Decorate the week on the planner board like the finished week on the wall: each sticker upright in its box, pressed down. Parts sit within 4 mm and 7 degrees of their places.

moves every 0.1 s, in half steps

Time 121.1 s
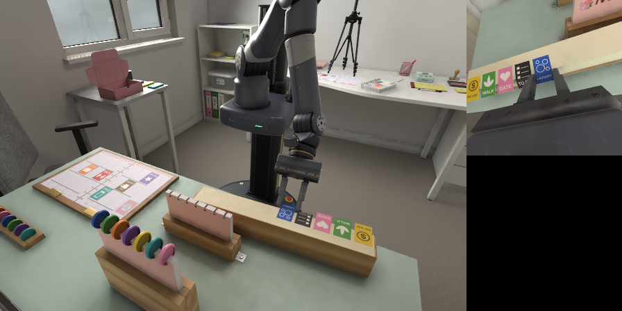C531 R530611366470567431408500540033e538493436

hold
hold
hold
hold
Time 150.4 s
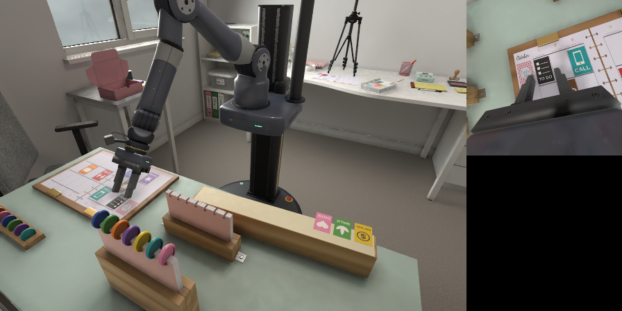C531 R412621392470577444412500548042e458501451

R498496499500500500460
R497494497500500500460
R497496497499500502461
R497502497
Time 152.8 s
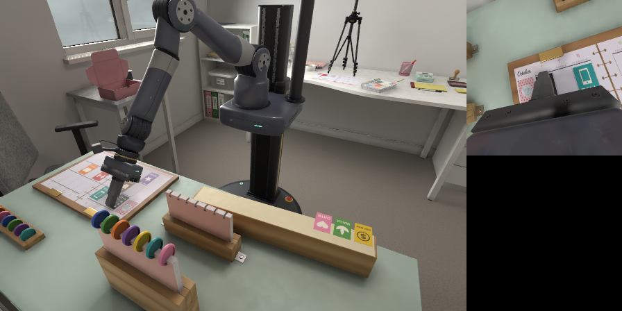C531 R407623383469577444412499548000e457506447

hold
hold
R500494500
R504480498
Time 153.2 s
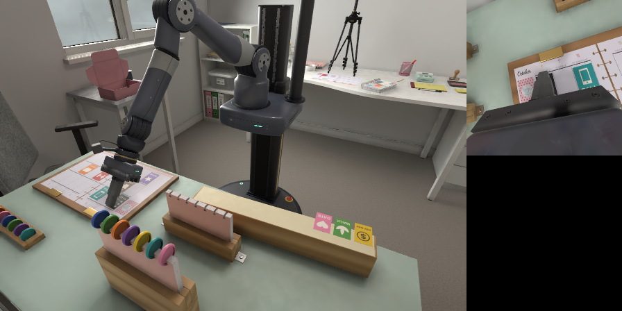C531 R407623383469577444412499548000e457506447

R519466490500498500500
R537462482503498500540
R553452469502500501540
R563440462499502504540
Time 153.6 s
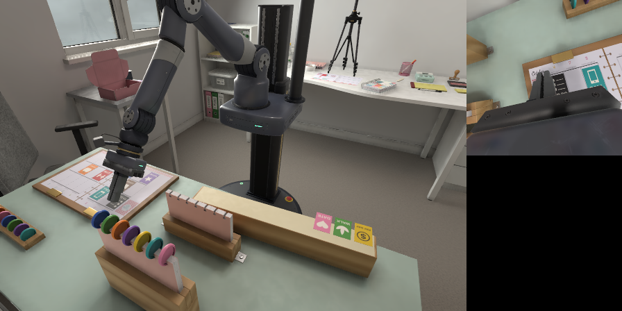C531 R414614378469577445412499547008e464499447

R568436459496502505535
R569436457495502506500
R571442458495502506500
R572444460493502505500
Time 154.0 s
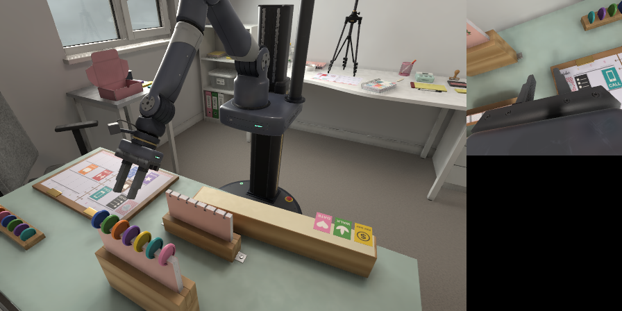C531 R429601368465574443413497549043e477490445

R575448462493502505500
R581450465493500505500
R587456467495500503500
R590460470493500502500
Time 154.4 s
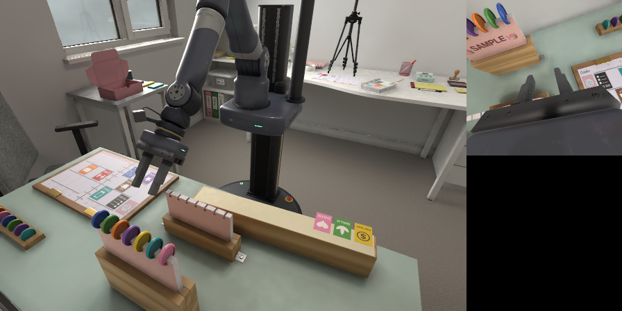C531 R447590360462570440413496550043e490484445

R593468475493500502500
R598472479
R600480483497500500500
R600486489497498500500
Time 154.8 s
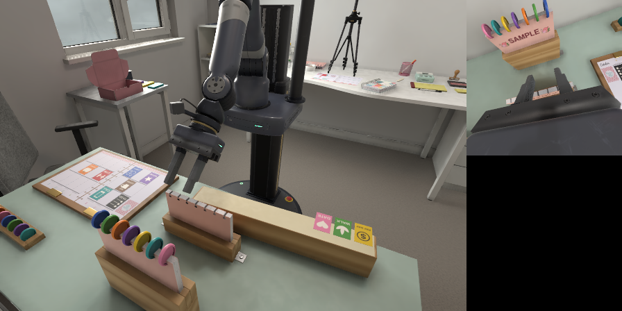C531 R469584355461568437413497550043e502480445

R602494493
R602498496498498499500
R603506500
R601512506501498498500
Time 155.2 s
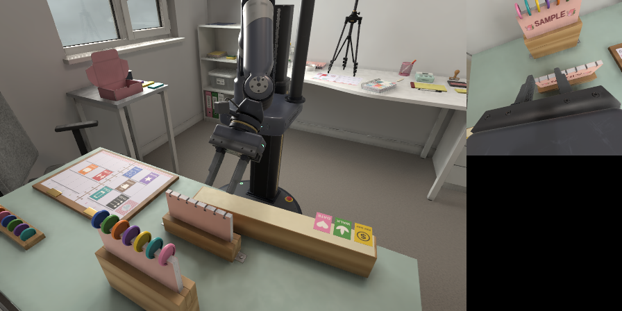C531 R491584353462567436413498549043e514480445

R603518510501496498500
R599522512501496498500
R597528513503494500500
R599532515503494500500
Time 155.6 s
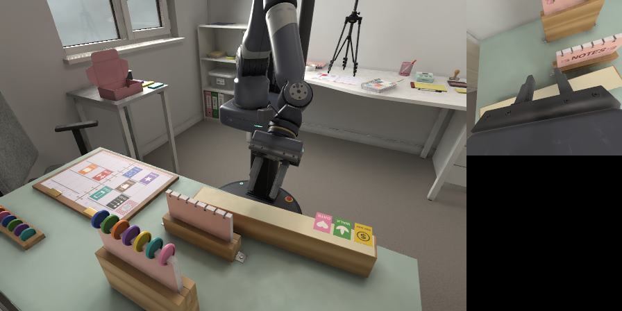C531 R514589355465568436411497546043e525482443

R597536516501496498500
R592538516501494498500
R592538514500494500500
R591538508497494500500
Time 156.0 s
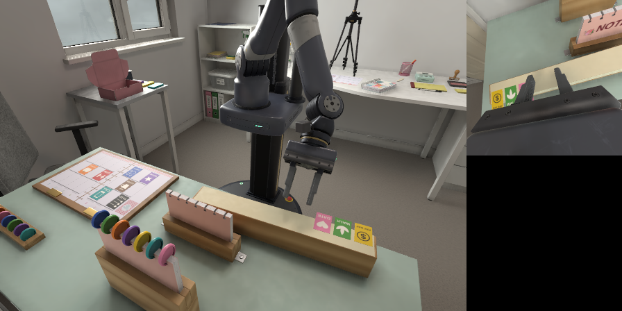C531 R535598358467569436410497543043e538488441

R577532503496494499500
R555522500494496498500
R534512501
R521504497497498497500
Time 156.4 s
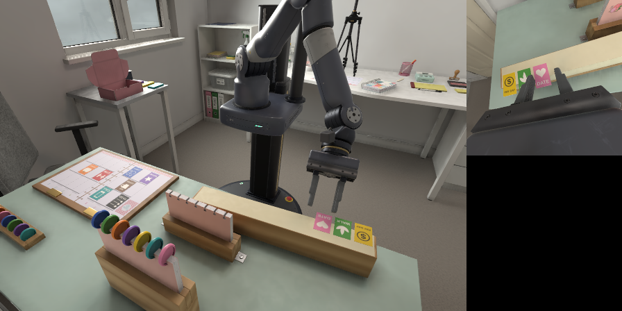C531 R548603358469567433409499541043e546493440

R510502498
hold
R502498501
hold
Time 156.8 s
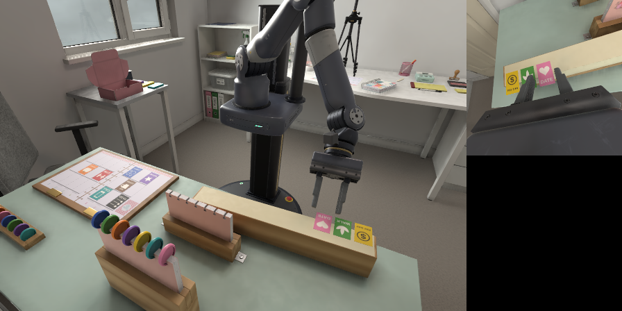C531 R550604358470567432408500540043e547494439

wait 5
R497500503
hold
hold
hold
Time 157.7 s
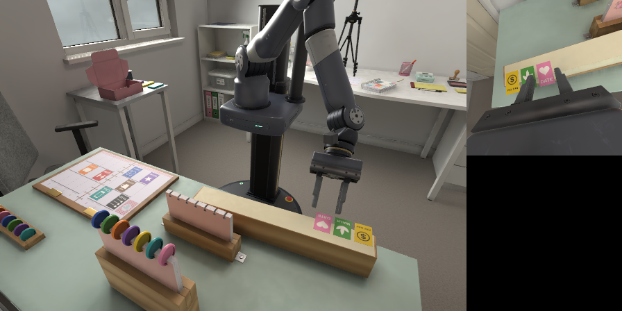C531 R550604358470567432408500540043e547494439

R497508503
R497518503
R499522502
R499520502
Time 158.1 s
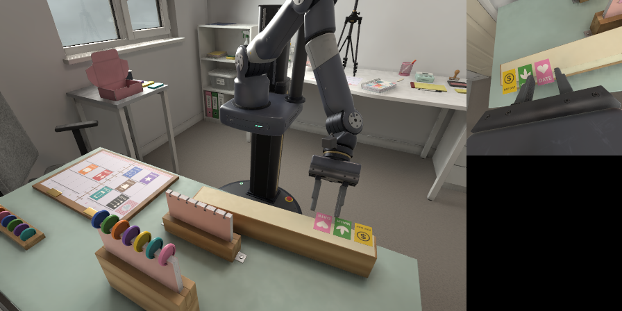C531 R550607358470567432408500540043e547496438

R499512502
hold
hold
R499504502
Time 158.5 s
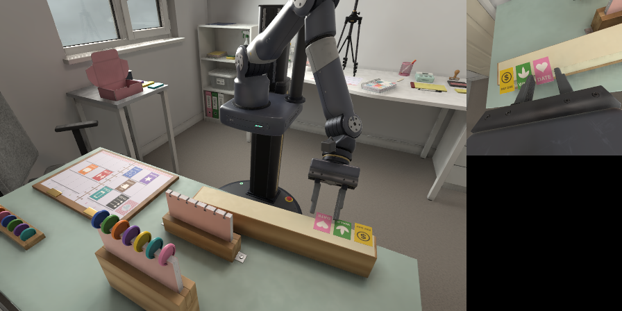C531 R550609358470567432408500540043e548497437

R502510501
R502510501
R500506500
hold
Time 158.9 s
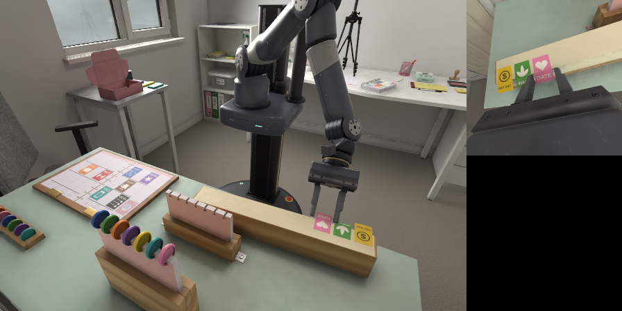C531 R550611358470567432408500540043e548499436

hold
R499498502500502500484
hold
hold
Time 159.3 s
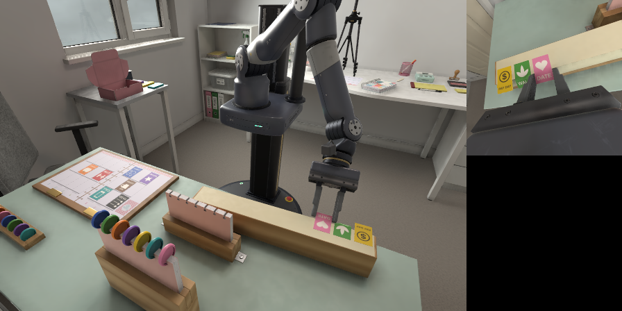C531 R550611358470567432409500541034e548499436

R499498502
R497498503499500502497
hold
hold
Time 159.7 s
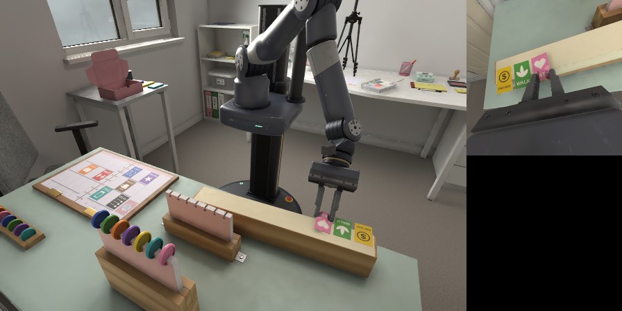C531 R550611358470566432409500541024e549499436

hold
hold
hold
R500498500497500500503
R500494500498500499500
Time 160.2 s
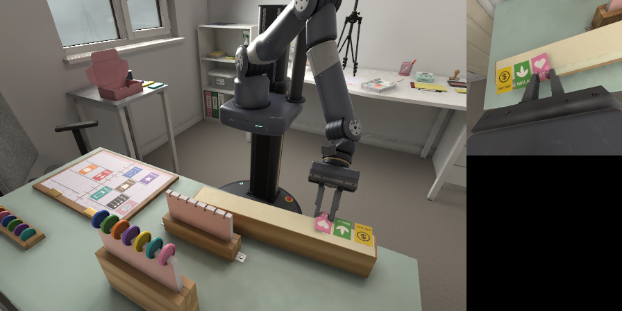C531 R550611358469566431409500541026e549499436

R499488502
R497478503501500498497
R499468502
R499462502
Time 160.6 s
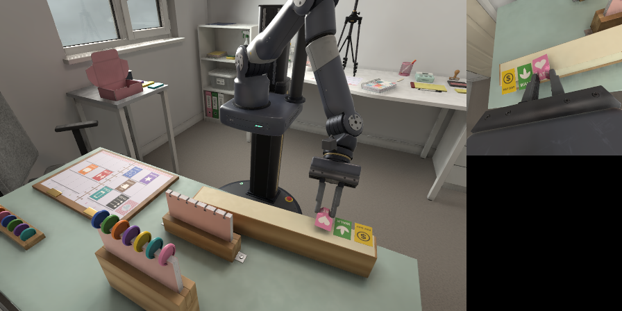C531 R550607358470567432409500540024e547496438

R499462502
R499468502
R499478502
R499490502500500500503
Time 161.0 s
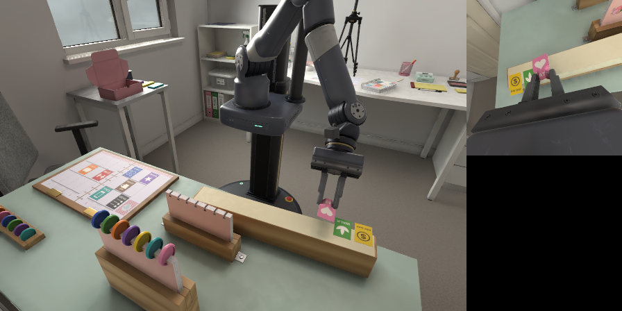C531 R550601358470567432409501540024e546492441

hold
hold
R499498502500500500497
hold
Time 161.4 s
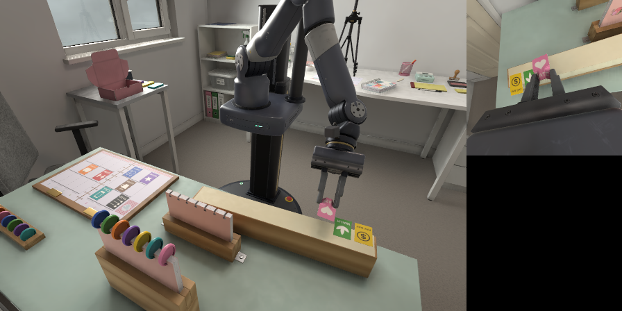C531 R550600358470567432409500540024e546491441

hold
R493506505
R489514506
R489524506
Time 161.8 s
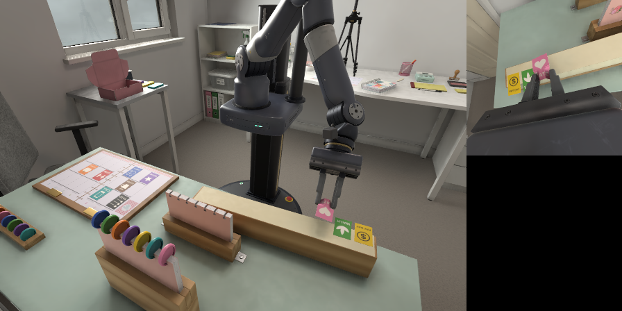C531 R549602358470567432409500540024e546492441

R490528505500500500503
R493532505
R497530503
R499524502500500500497
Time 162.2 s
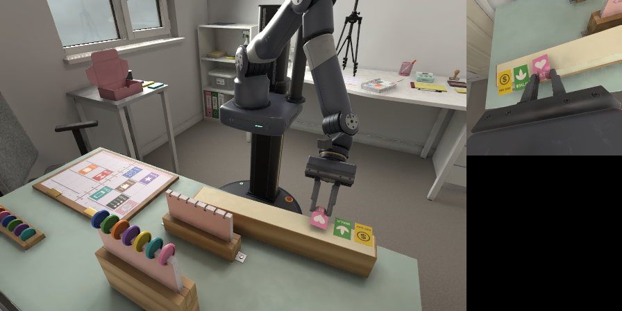C531 R548608359470567432409500541027e547496437

R499516502
R499508502
R499504502500500500518
hold
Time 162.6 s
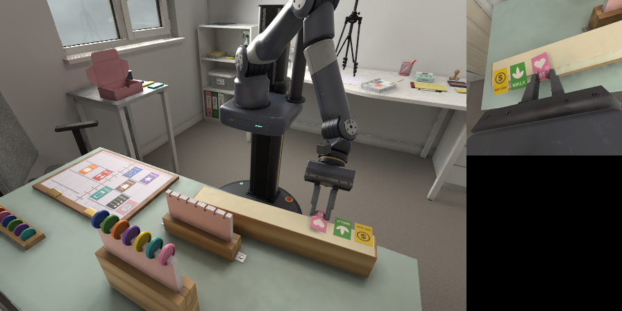C531 R548611359470567432409500541024e547498436

hold
hold
hold
hold
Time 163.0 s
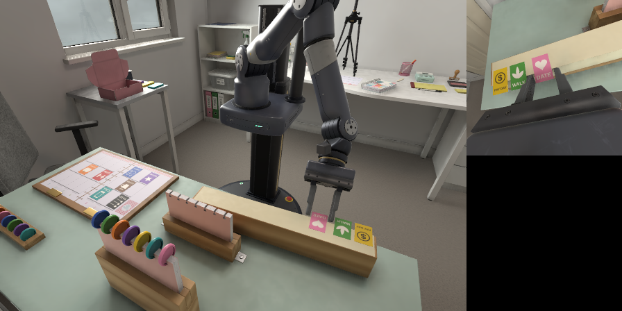C531 R548611359470567432409500541042e547498436

hold
R499492502
R499486504
R499478504
R500474503
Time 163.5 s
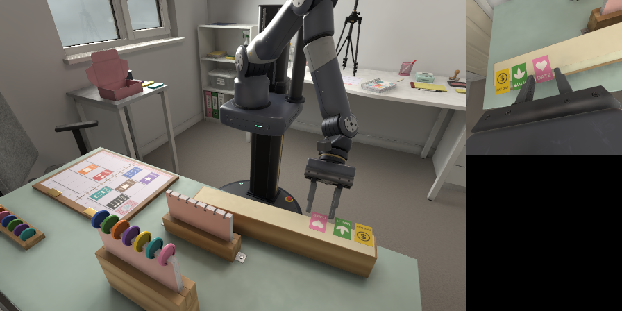C531 R548609359470567432409500541042e547496437

R499476502
R499482502
R499488502
R499492502
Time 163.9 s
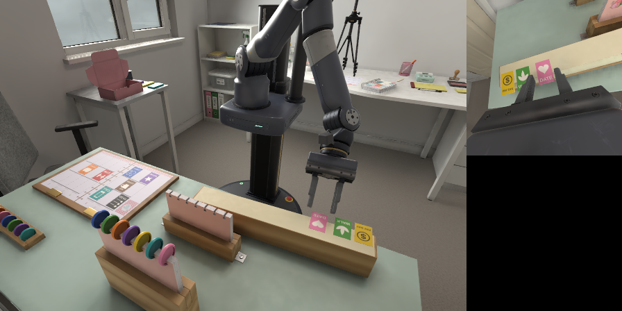C531 R548605359470567432409500540042e546494439

hold
R499496502
hold
hold
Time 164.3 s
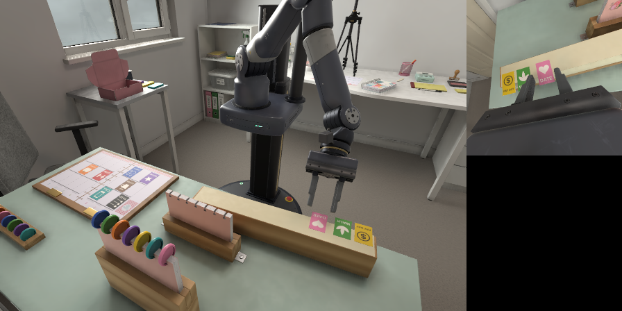C531 R548604359470567432409500541042e546493440

hold
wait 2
R499508502
R499516502500498500500
R498518499
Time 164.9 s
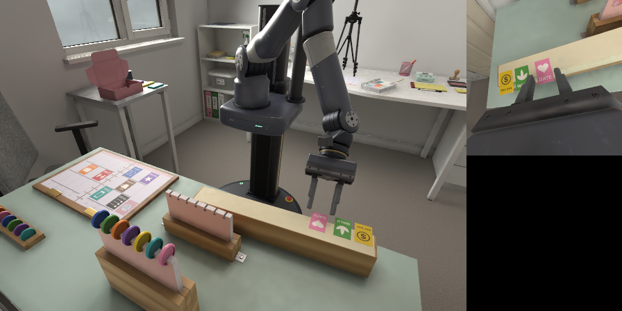C531 R548607359470567432408500540042e546495439

R498516499
R500510500
R499502502
hold
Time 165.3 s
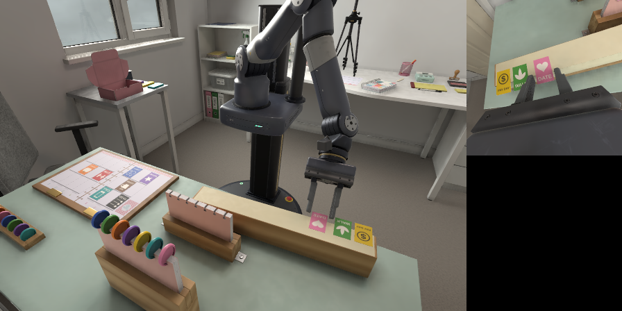C531 R548609359470567432408500540042e547496437

hold
hold
R500502500
R498506499
R497508500
